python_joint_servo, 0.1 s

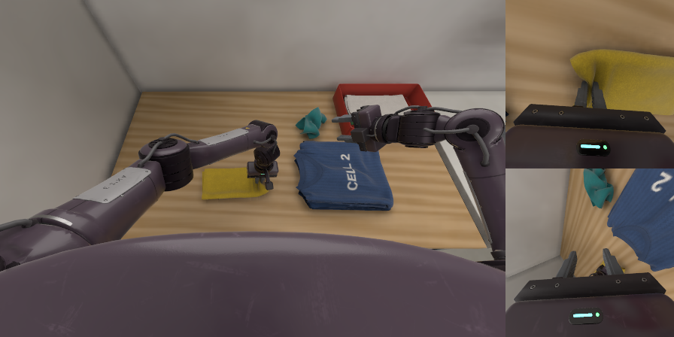R joints -1 50 9 117 -68 -19 -27, 506 -265 289, 58 41 -71, -58 -41 -71, 50. L joints 56 -6 -90 43 -70 -29 -40, 460 -28 17, 0 9 -100, -8 99 9, 8. Torso joints 895. Base. Head 0 62. Camera 119 -4 767, 47 0 -88, 0 -100 0
right.servo_j([-0.023, 0.870, 0.157, 2.036, -1.186, -0.334, -0.469])
right.gripper.move(0.050)
left.servo_j([0.973, -0.100, -1.573, 0.750, -1.220, -0.500, -0.700])
left.gripper.move(0.008)
torso.move(0.895)
base.move(0.000, 0.000, 0.000)
head.move(0.001, 1.082)

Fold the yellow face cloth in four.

right.servo_j([-0.022, 0.871, 0.157, 2.040, -1.188, -0.336, -0.465])
left.servo_j([0.998, 0.006, -1.594, 0.913, -1.218, -0.459, -0.643])
left.gripper.move(0.006)
